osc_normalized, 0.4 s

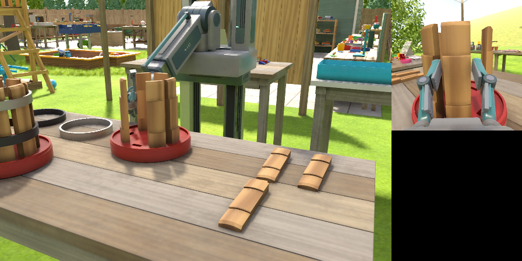R 629 79 136, 67 65 35, 69 -72 0, 49. Base. Camera 1505 651 372, -86 -39 -32, -42 91 0

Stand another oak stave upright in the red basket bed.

[-0.002, -0.358, 0.239, -0.022, 0.106, -0.124, -0.37, 0.000, 0.000, 0.000]
